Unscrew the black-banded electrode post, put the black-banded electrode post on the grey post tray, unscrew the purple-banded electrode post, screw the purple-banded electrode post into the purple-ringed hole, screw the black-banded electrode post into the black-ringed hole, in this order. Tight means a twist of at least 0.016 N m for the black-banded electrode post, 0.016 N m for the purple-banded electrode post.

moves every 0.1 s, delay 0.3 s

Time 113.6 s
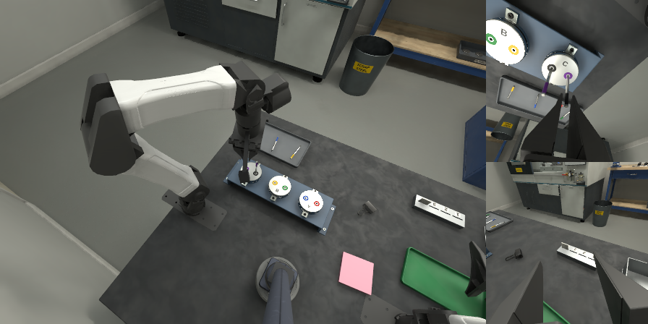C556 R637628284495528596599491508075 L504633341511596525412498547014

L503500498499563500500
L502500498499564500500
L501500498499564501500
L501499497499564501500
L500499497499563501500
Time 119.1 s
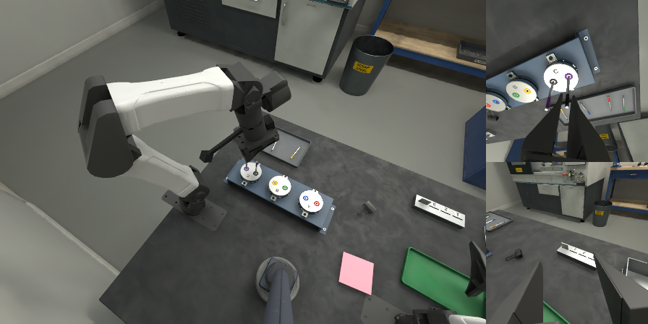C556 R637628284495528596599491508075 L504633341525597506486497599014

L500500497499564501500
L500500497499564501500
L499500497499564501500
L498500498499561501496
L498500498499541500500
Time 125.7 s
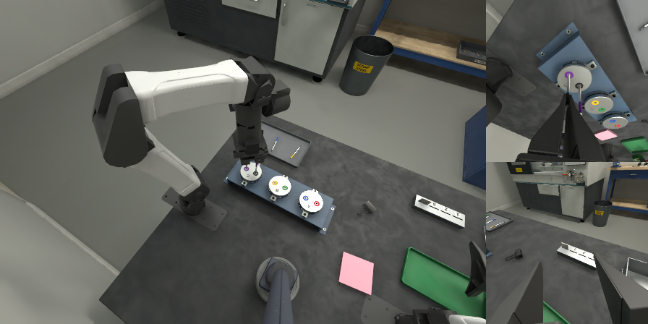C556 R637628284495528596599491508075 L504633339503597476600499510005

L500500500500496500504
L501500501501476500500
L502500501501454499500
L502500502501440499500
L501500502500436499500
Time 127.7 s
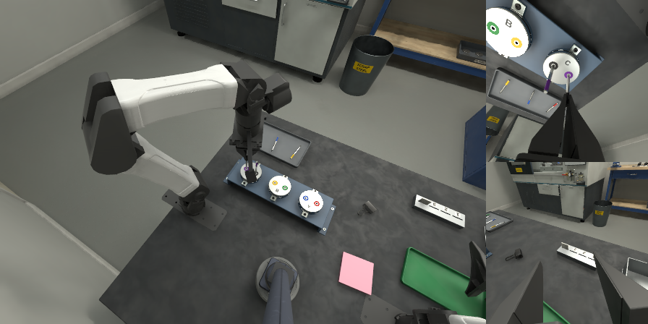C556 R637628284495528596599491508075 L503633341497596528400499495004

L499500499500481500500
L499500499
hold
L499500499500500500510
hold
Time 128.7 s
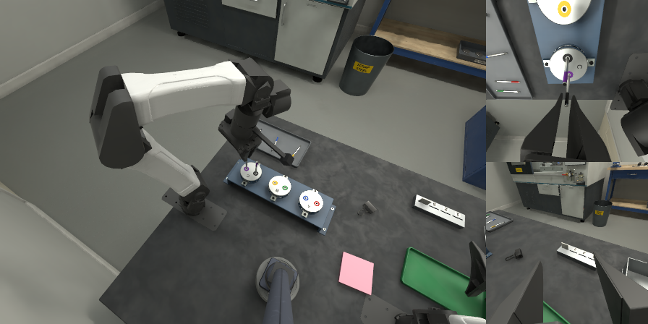C556 R637628284495528596599491508075 L503633340482596521424500435014

L502500502500559501500
L502500502500562501500
L503501502499562501500
L503501502499563501500
L503500501500563500500
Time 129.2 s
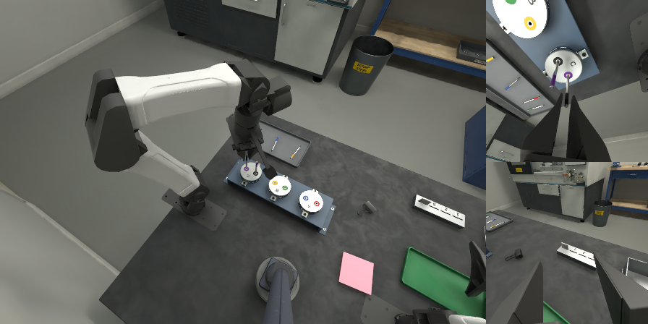C556 R637628284495528596599491508075 L503633341497596528400498497014

L503500500500563500500
L503500499499563501500
L503500499499564501500
L503500499499564501500
L502499498500564501500
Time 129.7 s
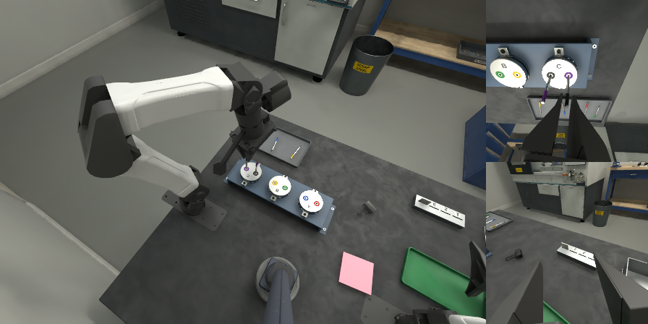C556 R637628284495528596599491508075 L504633341522597514456497590014

L501499497499564501500
L500500497499563501500
L500500496499564501500
L500500497499564500500
L499500498499564501500
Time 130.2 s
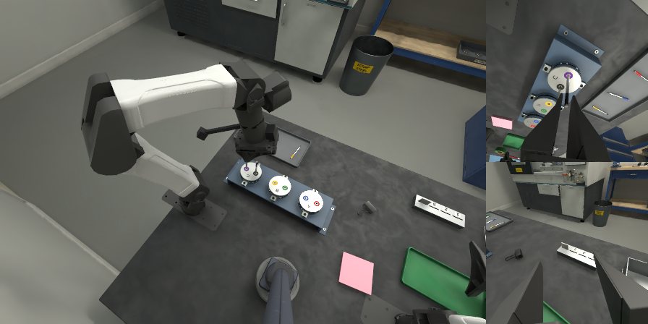C556 R637628284495528596599491508075 L505633340522597491547498588014

L499500498499560501496
L499500498499540501500
L499500499500519500497
hold
L500500501500501500497
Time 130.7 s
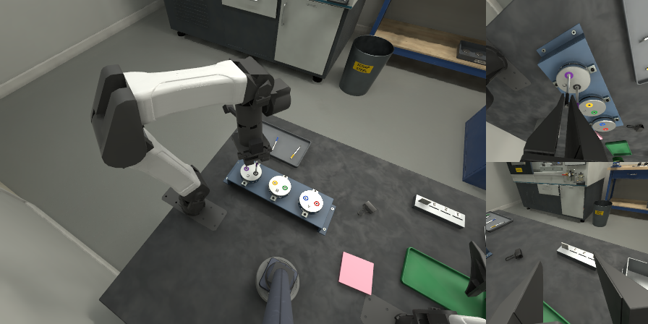C556 R637628284495528596599491508075 L504633339503597476599500511005

hold
L500500501500496500500
L501500501501476499500
L502500501501454499500
L502500502501441499504
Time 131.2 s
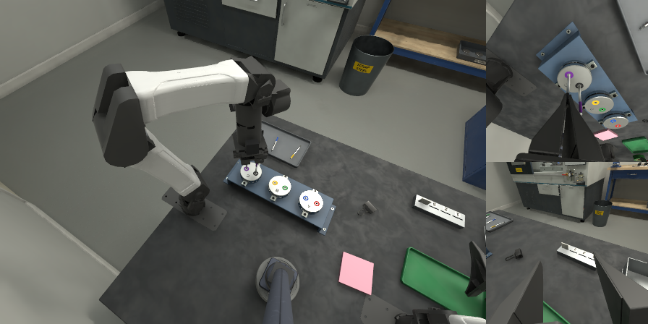C556 R637628284495528596599491508075 L504633339504597476599499514004

L501500503500437499500
L501500502500436499500
L501500502500436499500
L500500502500436499500
L499500501500437499500
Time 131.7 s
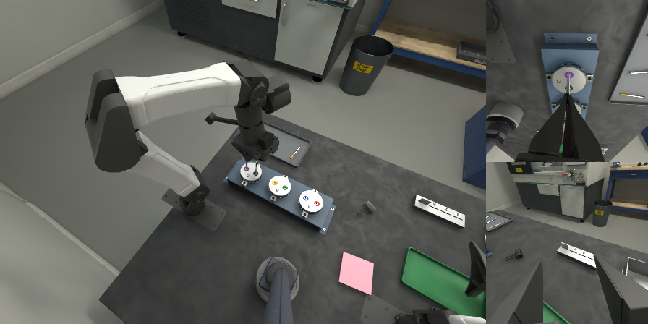C556 R637628284495528596599491508075 L505633340522597488555498584004

L499500501500437499500
L498500501500436499500
L498500500500435499500
L497500500501435499500
L497500499501436499500
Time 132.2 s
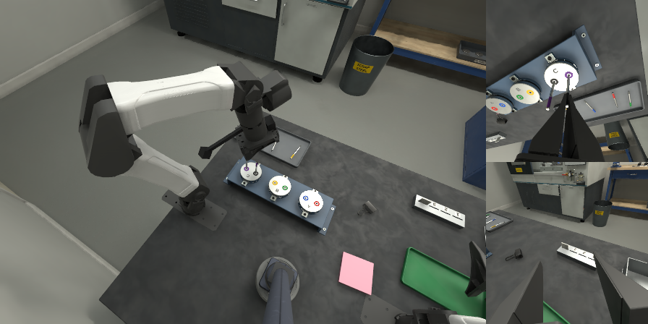C556 R637628284495528596599491508075 L504633341520597516446497584004

L497500499500436499500
L497500499500437499500
L497500498500436499500
L497500498501437499500
L497500497501441499500
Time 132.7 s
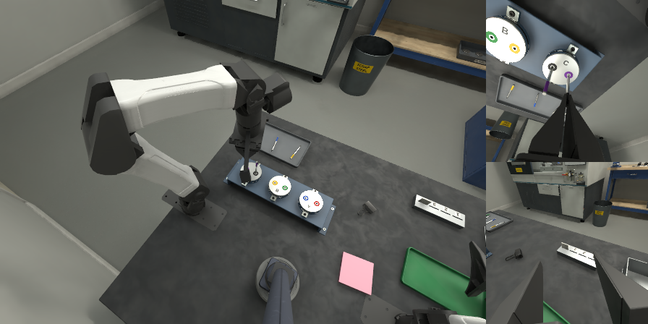C556 R637628284495528596599491508075 L503633341497596528400498495004

L498500498500461499500
L499500499500481500500
hold
hold
L499499499500500500510
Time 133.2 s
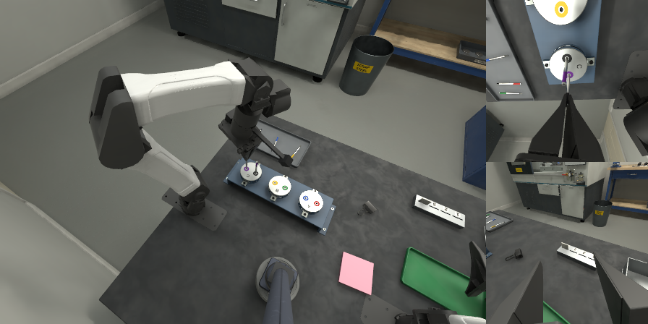C556 R637628284495528596599491508075 L503633340482596521424500435004

hold
L500500500
L500500500
L500500500500504501500
L500500501500523501500
L501500502500545501500
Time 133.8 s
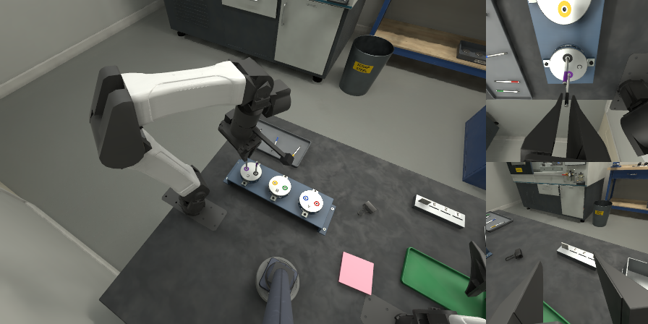C556 R637628284495528596599491508075 L503633340482596521424500435014

L502501503500559501500
L502501503500563501500
L503500502499564501500
L503500501499563501500
L503500501499562501500
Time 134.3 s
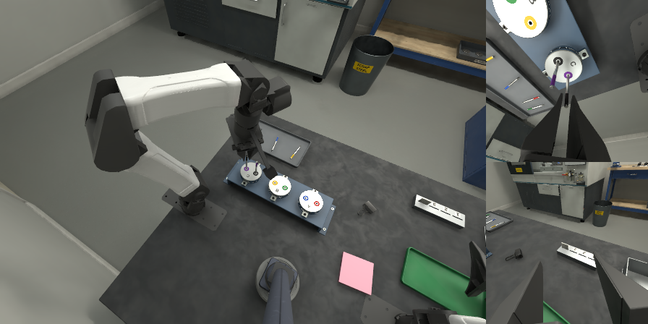C556 R637628284495528596599491508075 L503633341498596528400498497014

L503500500500563500500
L503500499500564500500
L503500499499564501500
L503500499499563501500
L503499498499564501500
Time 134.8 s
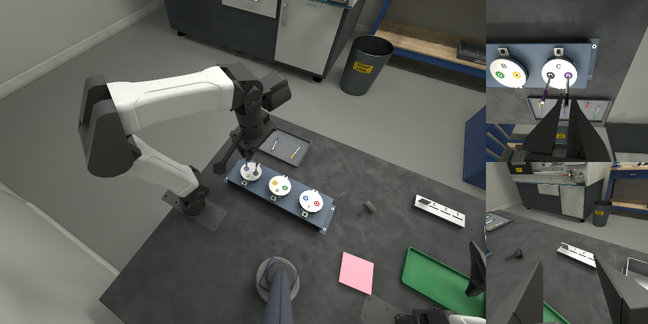C556 R637628284495528596599491508075 L504633341521596516447497585014

L501499497499564501500
L500500497499564501500
L500500497499563500500
L500500497499564500500
L499500497499564501500
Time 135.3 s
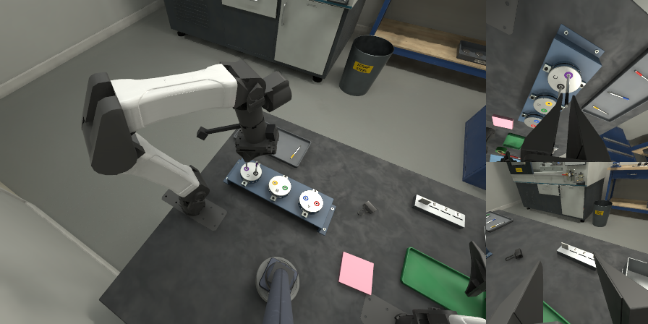C556 R637628284495528596599491508075 L505633340522597490547498588014

L498500497500560501496
L499500498500540500500
L499500500500519500497
L500500500500505500497
hold
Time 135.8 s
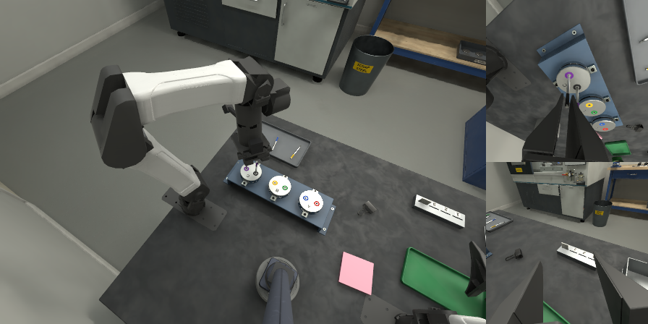C556 R637628284495528596599491508075 L504633339504597476599499514010

L500499501500500501497
hold
hold
L500499500501496500504
L501500501501477499500
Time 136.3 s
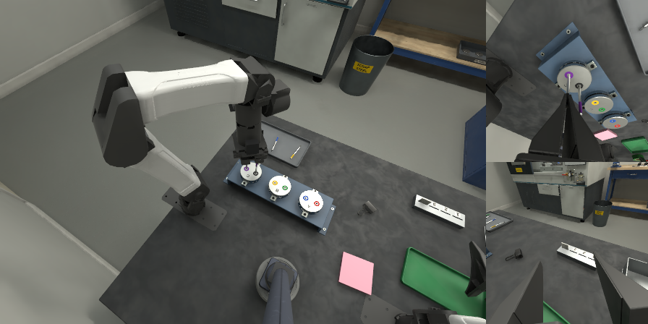C556 R637628284495528596599491508075 L504633339503597475600500510004

L502500502501454499500
L502500502500440499500
L501499502500437499500
L501499502501437499500
L501499501501436499500
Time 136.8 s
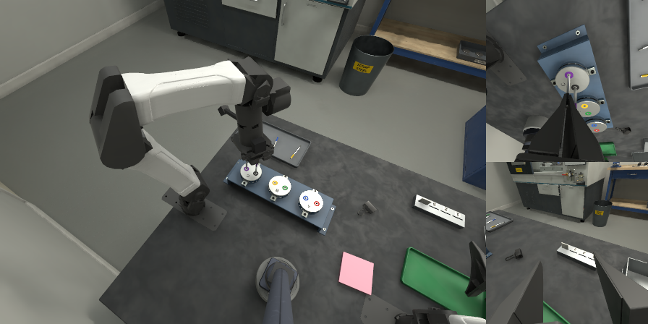C556 R637628284495528596599491508075 L505633340517597482578498563004

L500500501500437498500
L500500501500437498500
L500500501500436498500
L499500501500436498500
L499500500500436498500
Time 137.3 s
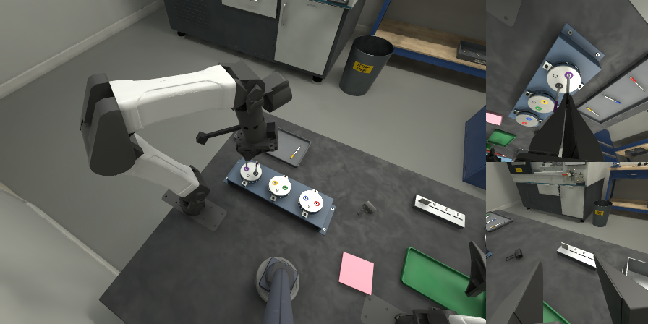C556 R637628284495528596599491508075 L505633340525597504495497600004

L498500500500437498500
L498500500500437499500
L498500499500436499500
L498500499501437499500
L497500499501437499500
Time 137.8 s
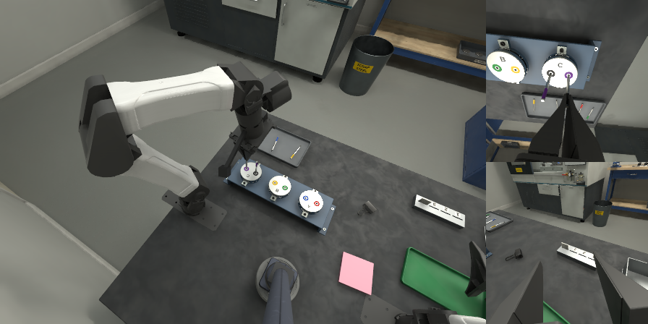C556 R637628284495528596599491508075 L504633341507596526407498536004

L497500498501437499500
L497500498500441499500
L498500498500460499500
L499500499500481500500
hold
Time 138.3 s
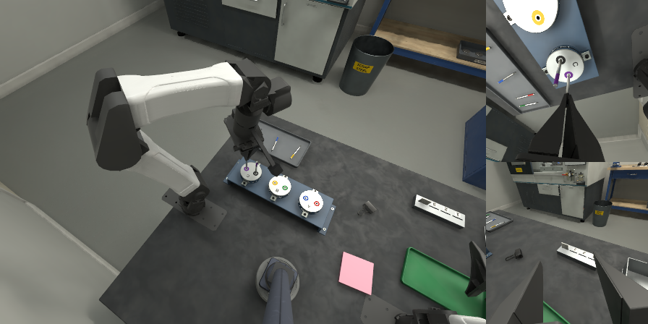C556 R637628284495528596599491508075 L503633340485596524415500448004

hold
L499500500500499500510
hold
hold
hold
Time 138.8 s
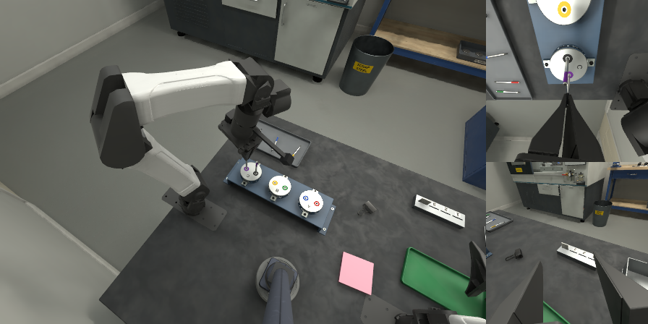C556 R637628284495528596599491508075 L503633340482596521424500434008

L500499500499504500500
L501498501496522498500
L502497502492543496500
L503497503488556496500
L503497502486560498500
L503496500486561500500
